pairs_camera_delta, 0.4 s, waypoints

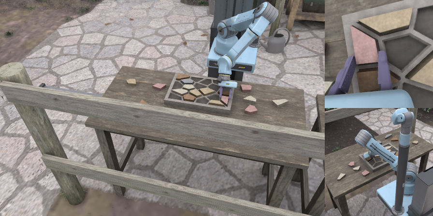R 345 -73 1680, -13 99 9, -96 -14 24, 42. Base. Camera 1184, -6 -72 -69

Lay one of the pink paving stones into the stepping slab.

position x=+0 y=+0 z=+1 rotation rx=+0.1 ry=+0.1 rz=+0.1 grip=+13 | base forward=+0 left=+0 turn_left=+0.0
